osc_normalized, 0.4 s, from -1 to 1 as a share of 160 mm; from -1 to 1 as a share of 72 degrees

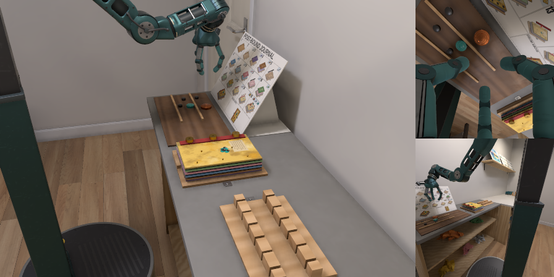R 565 32 177, -1 -1 -100, 6 -100 1, 51, tips 0 -34 153, 29 17 152, -29 17 152. Base. Camera -73 -1148 630, 42 76 -49, 88 -48 0

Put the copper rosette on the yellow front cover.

[0.020, 0.034, 0.009, 0.000, -0.002, 0.034, 0.30, 0.000, 0.000, 0.000, 0.000, 0.000, 0.000, 0.000, 0.000, 0.000, 0.000, 0.000, 0.000]
